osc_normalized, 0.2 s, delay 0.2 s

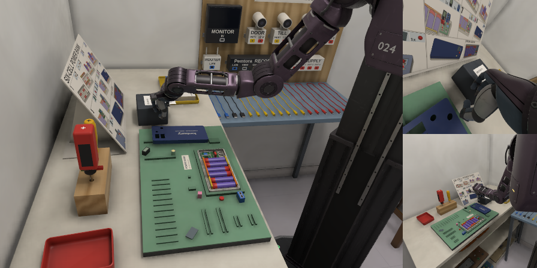R 301 -598 67, 2 -4 -100, -23 -97 4, 15, tips 14 22 91, 13 64 93, 5 36 62, -8 34 55, -17 33 50. Base. Camera 871 127 603, -62 -56 -55, -70 71 7

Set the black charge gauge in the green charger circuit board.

[0.198, 0.141, -0.017, 0.025, 0.007, 0.239, 0.69, 0.000, 0.000, 0.000, 0.005, -0.006, -0.002, 0.000, 0.000, 0.000, 0.000, 0.000, 0.000, 0.000, 0.000, 0.000, 0.001, -0.002, 0.001]
